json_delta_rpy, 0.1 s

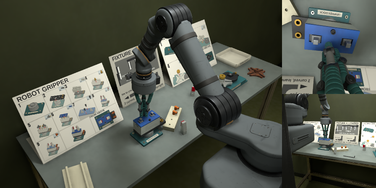R 577 9 119, 1 0 -100, -76 65 -1, 9. Base. Camera -95 592 884, 61 -52 -59, -65 -76 -1

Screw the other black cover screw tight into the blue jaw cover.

{"arm": {"rotation": {"roll": 0.0, "pitch": 0.0, "yaw": 12.8}, "grip": 0.19}}
